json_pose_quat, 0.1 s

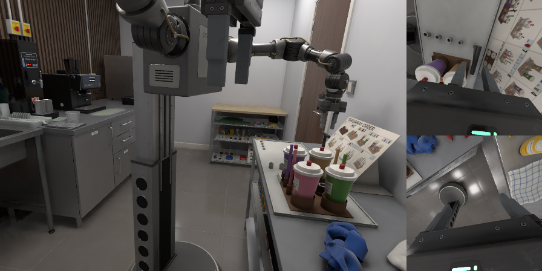R 371 -512 461, 0 0 -100, 0 -100 0, 110. L 606 354 250, -1 -1 -100, 97 26 -1, 36. Base. Camera 462 -822 463, -37 89 -27, 92 39 5
{"right": {"position": [0.371, -0.512, 0.461], "rotation": [0.000, -1.000, 0.000, 0.000], "gripper": 0.110}, "left": {"position": [0.606, 0.354, 0.250], "rotation": [0.001, -0.610, -0.792, 0.006], "gripper": 0.036}, "base": [0.000, 0.000, 0.000]}

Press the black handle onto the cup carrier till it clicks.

{"left": {"position": [0.607, 0.356, 0.246], "rotation": [0.001, -0.611, -0.791, 0.005]}}
